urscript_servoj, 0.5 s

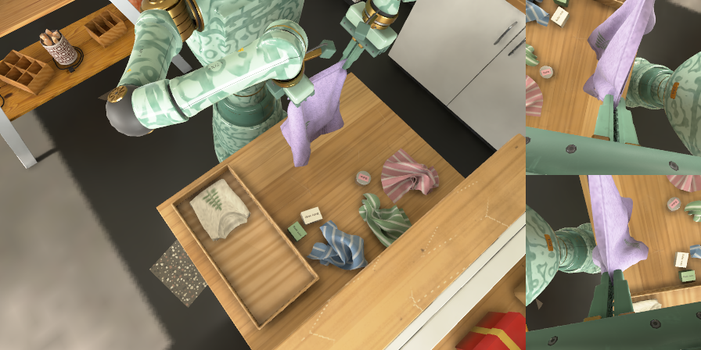R joints 114 43 -80 112 -96 109 -51, 402 -120 401, -9 29 -95, 100 -1 -10, 4. L joints 112 30 -79 106 -99 106 -41, 408 43 395, -9 -29 -95, -100 -2 10, 3. Torso joints 306. Base. Camera 699 -430 1011, -28 20 -94, 61 79 -1
servoj([1.9970, 0.7571, -1.4012, 1.9502, -1.6733, 1.9073, -0.8872]) # right
rq_move(246) # right
servoj([1.9544, 0.5231, -1.3728, 1.8573, -1.7266, 1.8528, -0.7217]) # left
rq_move(248) # left
set_torso([0.306])
set_base([0.000, 0.000, 0.0000])

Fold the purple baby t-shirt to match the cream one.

servoj([1.9954, 0.7682, -1.3636, 2.1220, -1.5693, 1.9827, -0.7531]) # right
rq_move(253) # right
servoj([1.9433, 0.4915, -1.3291, 2.0129, -1.6246, 1.9130, -0.5537]) # left
set_base([0.000, 0.000, 0.0001])
